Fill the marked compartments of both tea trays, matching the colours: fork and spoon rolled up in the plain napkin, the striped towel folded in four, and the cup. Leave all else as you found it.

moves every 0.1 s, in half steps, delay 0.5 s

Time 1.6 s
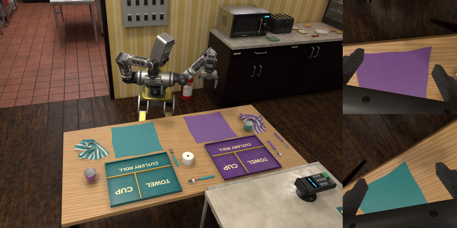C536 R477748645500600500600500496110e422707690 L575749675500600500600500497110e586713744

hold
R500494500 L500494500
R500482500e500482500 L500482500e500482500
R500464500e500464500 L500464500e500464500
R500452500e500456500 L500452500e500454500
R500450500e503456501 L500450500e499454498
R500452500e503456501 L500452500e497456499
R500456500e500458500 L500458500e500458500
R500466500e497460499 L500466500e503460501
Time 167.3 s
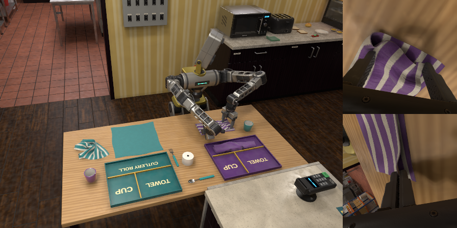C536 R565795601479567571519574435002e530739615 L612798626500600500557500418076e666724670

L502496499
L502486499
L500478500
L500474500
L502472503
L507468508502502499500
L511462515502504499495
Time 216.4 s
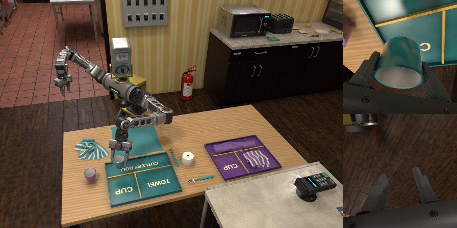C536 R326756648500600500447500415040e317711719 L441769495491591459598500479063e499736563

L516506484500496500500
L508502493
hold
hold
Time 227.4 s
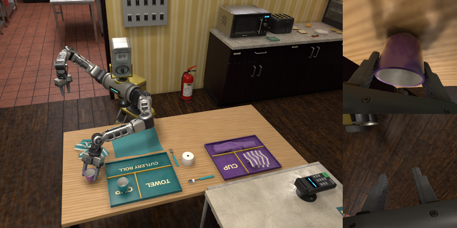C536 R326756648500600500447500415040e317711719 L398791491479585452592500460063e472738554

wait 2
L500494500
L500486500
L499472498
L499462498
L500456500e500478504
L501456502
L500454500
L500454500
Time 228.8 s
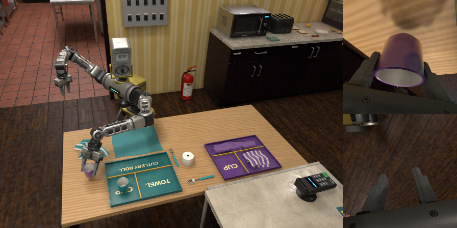C536 R326756648500600500447500415040e317711719 L398779491479585452592500460063e472733554

L558482513500490500500
L576490517500486500500e562500513
L586496518500482500500e570504518
L587496520502482499500
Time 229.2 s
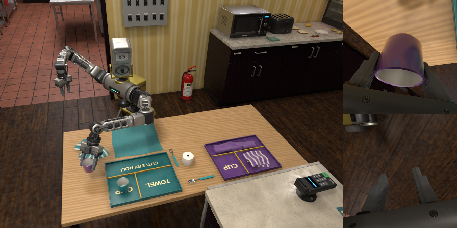C536 R326756648500600500447500415040e317711719 L401769492480585451592500462063e473731555

L590498521502482499500
L590498521500484500500
L590498521500484500500
L589496519502482499500
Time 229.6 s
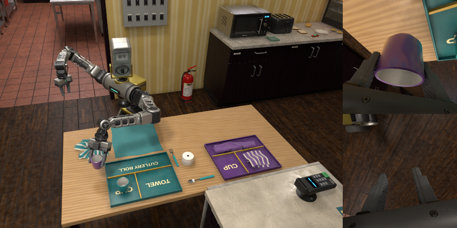C536 R326756648500600500447500415040e317711718 L415767495484584449596500471063e486731558

L589496519501482497500
L590496521499482498500
L590498521500482500500
L589496519500484500500
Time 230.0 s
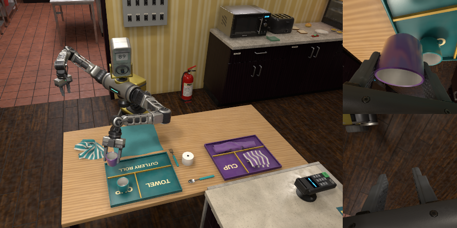C536 R326756648500600500447500415040e317711719 L434767500491585447599500483063e500736564

L589496519500484500500
L590496521500482500500
L590498521502482499500e529538536
L583500518502484499500e525536532
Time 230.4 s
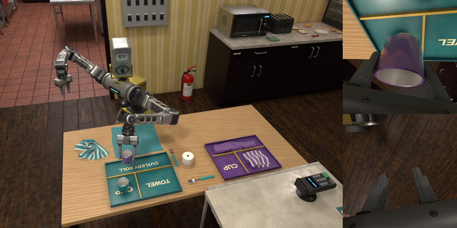C536 R326756648500600500447500415040e317711719 L454766504498585447600500497063e511743571

L550500511500490500500e513526520
L516498505
hold
hold
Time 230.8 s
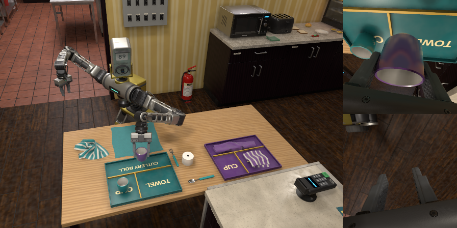C536 R326756648500600500447500415040e317711719 L473765509505585447600500509063e520751580

L538500506500492500500
L576500513500484500500
L592502517500482500500
L590502518500482500500
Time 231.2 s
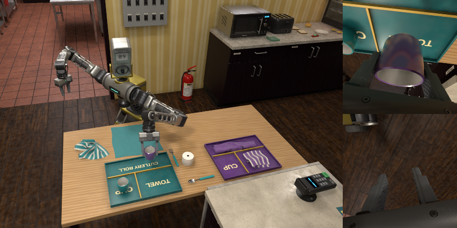C536 R326756648500600500447500415040e317711719 L480765510507585447599500514063e521755582

L590502518500480500500
L589500516500480500500
L591502515502482499500e518506536
L589502516501482497500e520498539
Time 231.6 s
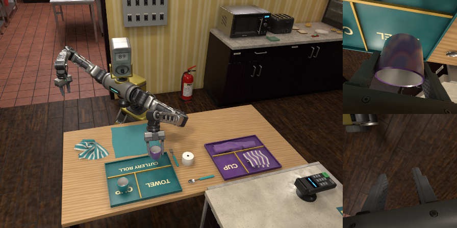C536 R326756648500600500447500415040e317711718 L493765513512585448597500523063e524759587

L590500518499480498500e521490541
L589498516500480500500
L589500516500482500500
L589502516500482500500
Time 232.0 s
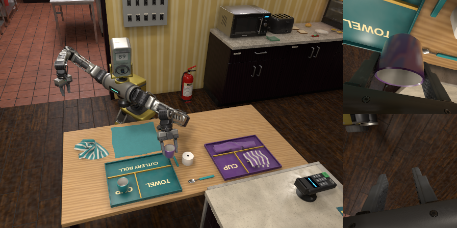C536 R326756648500600500447500415040e317711719 L513766517519585451593500536063e528763595

L589502516499482498500
L587502516499482498500
L581504514500484500500
L575508511500486500500
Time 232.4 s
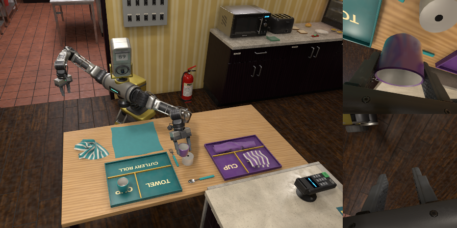C536 R326756648500600500447500415040e317711719 L532766520526585454587500549063e531762602

L570512507499486498500
L568514503499488498500e498504497
L565514502500488500500e498500492
L564514501500488500500
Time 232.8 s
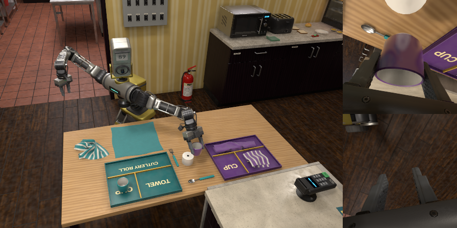C536 R326756648500600500447500415040e317711719 L553767524532585458579500561063e532762606

L565512502499488498500
L566512504499490498500
L566514504500490500500
L564514503500488500500
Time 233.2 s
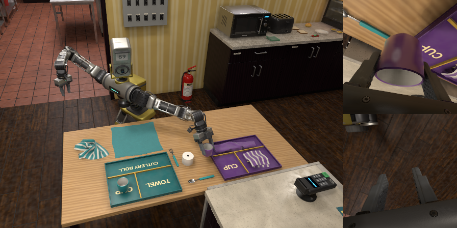C536 R326756648500600500447500415040e317711719 L566770525535585461574500567063e532762606

L561512502499488498500
L557510503499490498500
L544508501500492500500
L528504500
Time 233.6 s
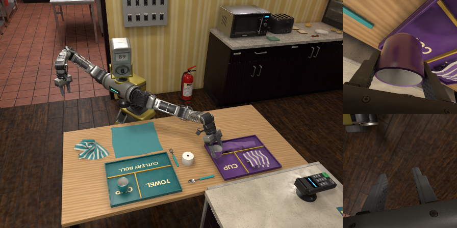C536 R326756648500600500447500415040e317711719 L581773526538585464568500573063e532760603

L512500500499498498500
hold
hold
hold
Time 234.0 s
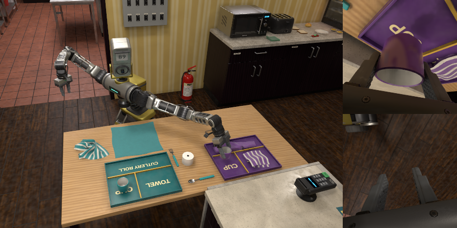C536 R326756648500600500447500415040e317711719 L593776527541585467563500578063e531756599

L500502500
L502506499
L503514498
L503518496
L505522497
L505524497
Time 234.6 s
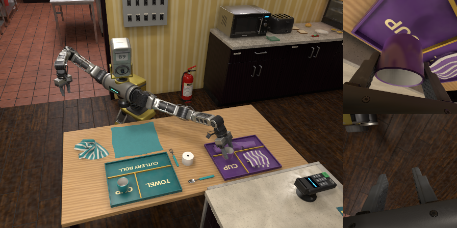C536 R326756648500600500447500415040e317711718 L595776527542585467562500579063e531756598

L505526497
L505524497
L505522497
L504520495
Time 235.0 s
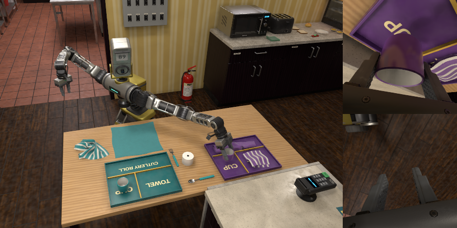C536 R326756648500600500447500415040e317711718 L595780526542585467562500579063e530756598

L503514496
L502508499
L500504500
hold
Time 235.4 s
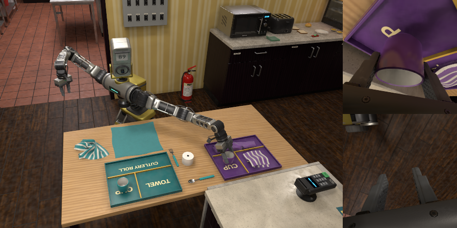C536 R326756648500600500447500415040e317711718 L597786525542585467562500579063e530758598

hold
hold
hold
L500502500501500502500
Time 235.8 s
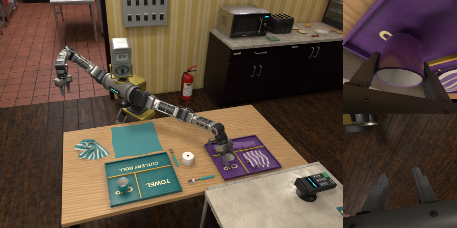C536 R326756648500600500447500415040e317711718 L597788525542585467562500579063e530758597

L500504500
L500504500
L501506502
L499506503
L498504501
L500504500
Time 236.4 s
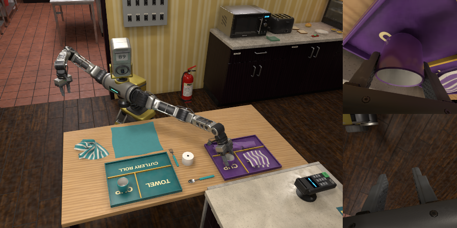C536 R326756648500600500447500415040e317711718 L597789525541585467562500579063e530758597

hold
hold
L500500500
hold
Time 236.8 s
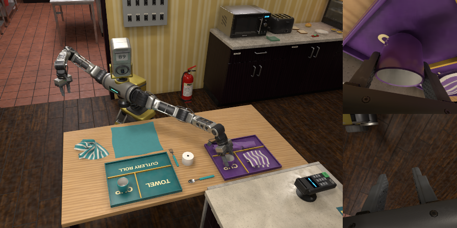C536 R326756648500600500447500415040e317711718 L597790525541585467562500579063e530759597

hold
hold
L500502500500500500525
hold
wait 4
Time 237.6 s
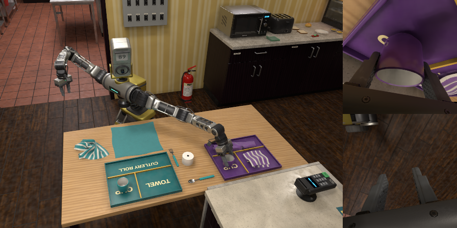C536 R326756648500600500447500415040e317711718 L597790525541585468562500579081e530759597

L498496501
L495490503
L491482508
L486474512
L485468513
L485466513
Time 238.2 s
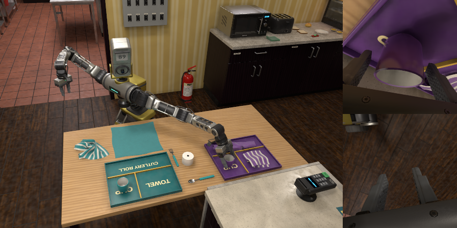C536 R326756648500600500447500415040e317711718 L597790525541585467562500579088e530759598

L484468512
L484470512502502499500
L483474507505508497500
L482480501509514495497
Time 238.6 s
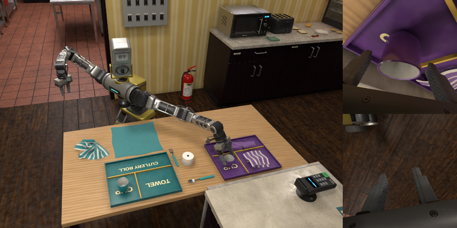C536 R326756648500600500447500415040e317711718 L594785527541585467562500579088e531759601

L481488495512520493500
L481492490514526492500
L482494489516528491500
L482496489517528490496
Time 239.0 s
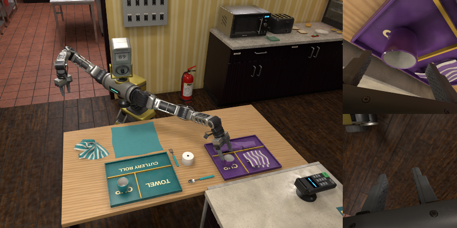C536 R326756648500600500447500415040e317711718 L590777530541585468565497576086e532759604

L480496488517526490500
L481496490517526490500
L482494489516528491500
L482494489516528491496
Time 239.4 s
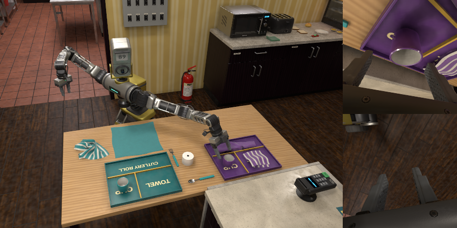C536 R326756648500600500447500415040e317711718 L586776528541586470578485561081e532757603

L482494489516528491500
L482496489517528490500
L482496489517526490500
L480494488516526491496
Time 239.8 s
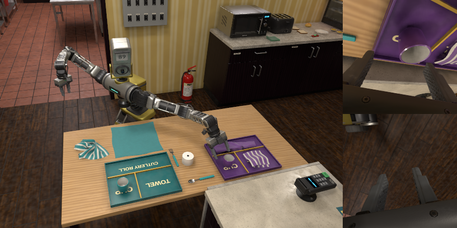C536 R326756648500600500447500415040e317711718 L582775525541587472587472541077e532755601

L480494488516528491500
L482494489517528490500
L483496491517528490500
L482496489516526491496
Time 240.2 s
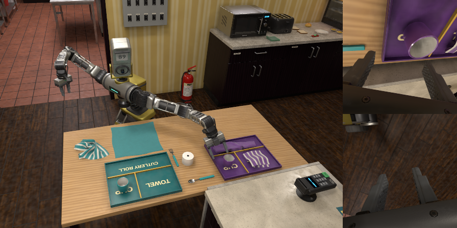C536 R326756648500600500447500415040e317711718 L579774523542587475590463521077e531752600

L481498487516526491500
L478502485517528493496
L478508485519528496500
L477510483517528497496
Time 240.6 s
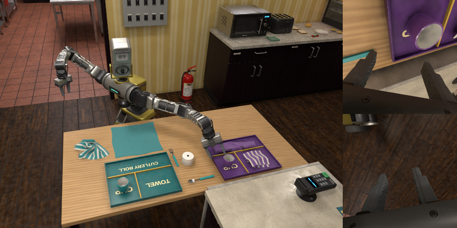C536 R326756648500600500447500415040e317711718 L575772521543587477590456497073e531750598

L478510480517528497500
L479510482519528496496
L477512483519528496500
L477512483517528497496
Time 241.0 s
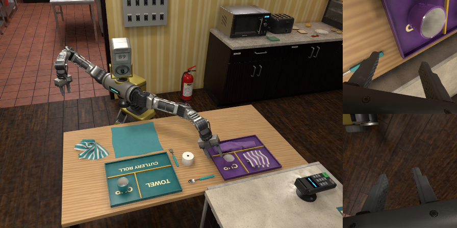C536 R326756648500600500447500415040e317711718 L570773517542588480583454470061e529749595

L477510483518528499500
L476510481519528496496
L478510480519528496500
L479510482517528497496
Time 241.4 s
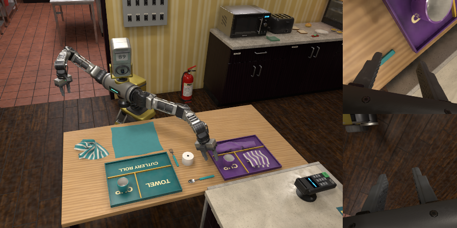C536 R326756648500600500447500415040e317711718 L565775514540590482575457449057e527748590

L477510483517528497500
L477510483519526496496
L476510481519528496500
L479510482517528497500
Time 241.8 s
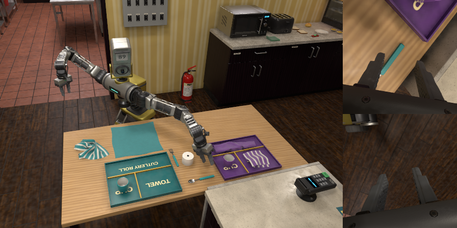C536 R326756648500600500447500415040e317711719 L560778510539591487561464429049e524747585

L480510484517526497500
L481508486515524498496
L486506487512518498500
L492504493508512498500
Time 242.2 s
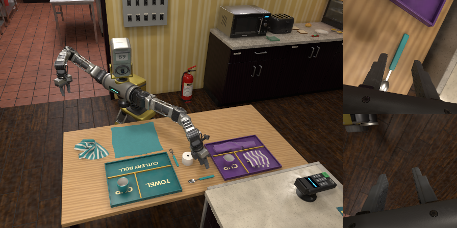C536 R326756648500600500447500415040e317711719 L555780506538592491543474414041e519747579

L495502496
hold
hold
L500500500
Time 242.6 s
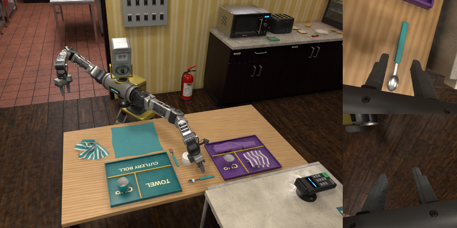C536 R326756648500600500447500415040e317711718 L551782503538592495526484405037e515747574

hold
L503504501
L504510500501500502496
L509520500
L511528499503498501500
L515530498504498503500
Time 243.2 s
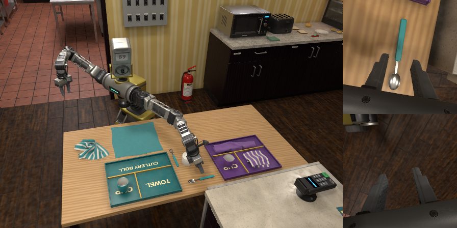C536 R326756648500600500447500415040e317711718 L551782502539592495525485404037e514747574

L512530498502498503496
L513530499502498503500
L513528499
L511524499
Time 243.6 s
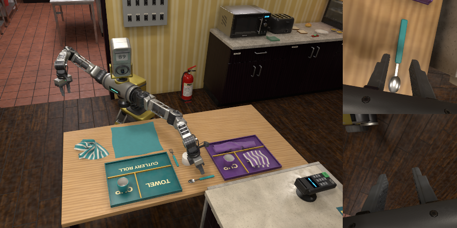C536 R326756648500600500447500415040e317711718 L553786502538592497526486404033e513747573

L509520500
L506518499
L504518500
L504512500
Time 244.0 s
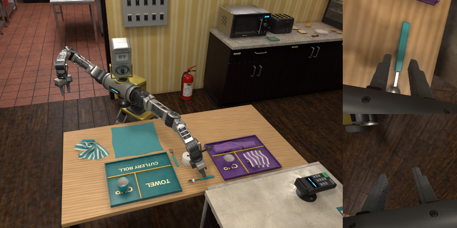C536 R326756648500600500447500415040e317711719 L556793502536593499527489404029e510748570

L504508500
hold
hold
hold
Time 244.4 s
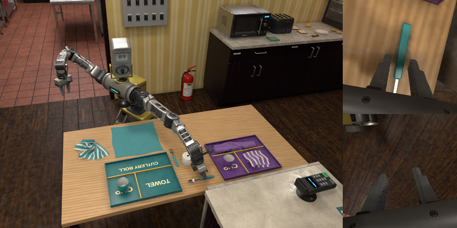C536 R326756648500600500447500415040e317711719 L557797502536593499527488404029e509749569

L500502500500500500495
hold
L502502499500500500495
hold
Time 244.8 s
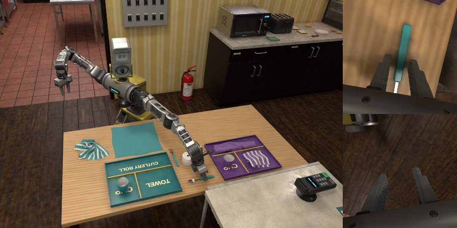C536 R326756648500600500447500415040e317711719 L558797502536593499527488404029e508749568

L499502498500500500495
hold
L499502498500500500495
hold
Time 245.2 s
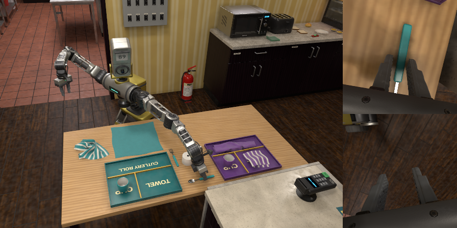C536 R326756648500600500447500415040e317711718 L558798502536593499527489404019e508749568

L500502500500500500496
L500502500500500500504
hold
hold
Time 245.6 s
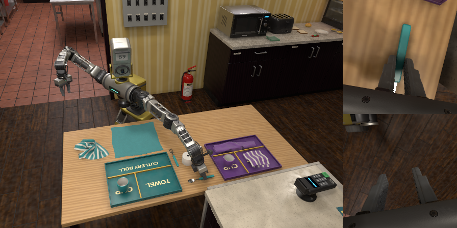C536 R326756648500600500447500415040e317711718 L558798502536593499527489404013e508749568

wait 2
L500496500
L498490501
L496480505
L494472510
L495468512
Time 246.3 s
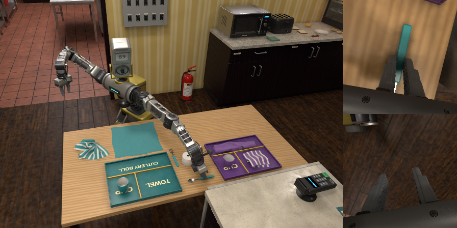C536 R326756648500600500447500415040e317711718 L558798502536593499527488404013e508749568

L494468510
L491468509
L490466510503500501500
L478468514503504501500
